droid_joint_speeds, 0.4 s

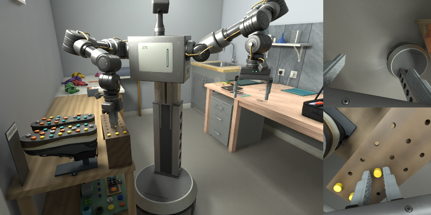R joints 101 8 -113 96 -67 8 -97, 510 -72 177, 0 0 -100, -100 -8 0, 22. L joints -12 122 5 120 -66 23 130, 366 516 328, 0 0 -100, 0 -100 0, 110. Torso joints 802. Base. Camera 1236 421 569, -89 -31 -34, -33 95 -1

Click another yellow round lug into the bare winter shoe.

[-0.02, 0.00, -0.01, -0.01, 0.01, -0.01, -0.01, 1.00, -0.01, 0.00, 0.00, 0.00, 0.00, 0.00, 0.00, 0.00, 0.000, 0.000, 0.000, 0.000]
